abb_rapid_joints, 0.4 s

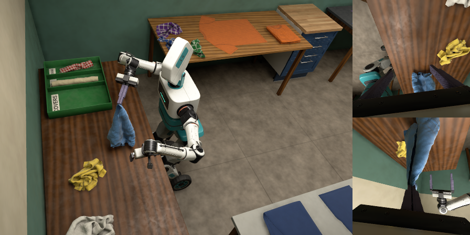R joints 105 20 -59 103 79 -68 35, 466 117 412, 49 74 -46, -83 56 0, 1. L joints 122 73 -93 79 119 -114 -72, 403 420 257, 0 -39 -92, 100 -1 0, 128. Torso joints 265. Base. Camera 686 1254 1606, -31 -59 -74, -93 34 12
T_ROB_R: MoveAbsJ [104.7,19.7,-59.3,102.6,79.0,-67.6,34.5], vmax, fine, tool0;
T_ROB_R: g_MoveTo 1.2;
T_ROB_L: MoveAbsJ [122.2,73.1,-92.7,78.9,119.4,-114.5,-72.0], vmax, fine, tool0;
T_ROB_L: g_MoveTo 128.0;
Set_torso [264.6];
Set_base [0.0,0.0,0.0];

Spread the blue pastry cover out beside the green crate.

T_ROB_R: MoveAbsJ [101.0,25.9,-60.4,109.4,82.2,-68.6,32.5], vmax, fine, tool0;
T_ROB_R: g_MoveTo 0.0;
T_ROB_L: MoveAbsJ [122.1,72.9,-92.8,83.4,117.6,-113.1,-69.1], vmax, fine, tool0;
